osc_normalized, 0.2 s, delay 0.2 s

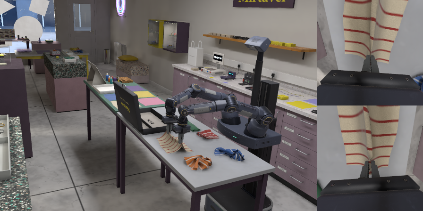R 670 -101 914, 4 0 -100, 100 -4 4, 7. L 678 87 915, 4 0 -100, -100 4 -4, 2. Base. Camera 1677 1731 1774, -43 -85 -30, -90 44 4

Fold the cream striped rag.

[0.019, 0.000, 0.146, -0.006, -0.069, 0.012, 0.92, 0.009, -0.003, 0.146, -0.002, -0.059, -0.001, 1.00, 0.000, 0.000, 0.000]
